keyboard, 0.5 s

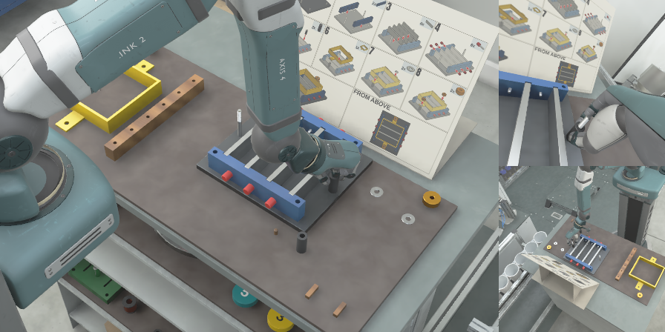R 149 1024 895, 2 97 22, 97 -7 24, 5, tips 15 34 124, 15 62 125, 7 45 63. Base. Camera 1079, 0 74 67, 100 0 0

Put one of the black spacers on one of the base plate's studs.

> z17 thumb 0 -14 1 index -1 15 1 middle 0 -1 6
